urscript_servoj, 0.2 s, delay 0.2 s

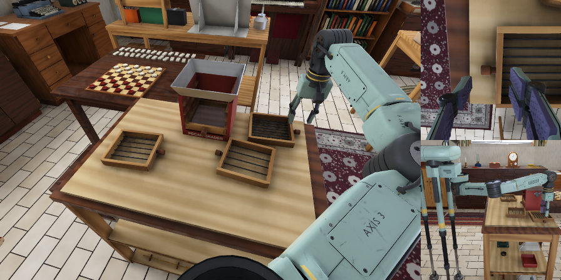R joints 48 98 -82 67 -86 100 -164, 836 -152 98, 0 0 -100, -6 100 0, 52. Torso joints 586. Base. Camera 234 20 537, 68 17 -71, 25 -97 0
servoj([0.8345, 1.7082, -1.4397, 1.1671, -1.4944, 1.7425, -2.8545])
rq_move(146)
set_torso([0.586])
set_base([0.000, 0.000, 0.0000])

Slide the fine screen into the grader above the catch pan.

servoj([0.8470, 1.6656, -1.4674, 1.2001, -1.5201, 1.6983, -2.8408])
